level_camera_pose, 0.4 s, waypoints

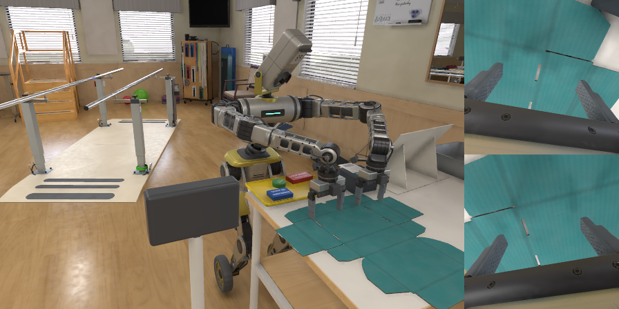R 328 555 937, 6 100 -2, 90 -4 43, 110. L 517 561 1034, -3 100 -3, 90 4 44, 110. Base. Camera 1399, 0 35 94, 100 -1 0
R582639484506600498590496543110 L629640508497600497590504544110 B500500500

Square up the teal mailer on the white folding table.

R585646489504600502590496543110 L629646510497600498590504544110
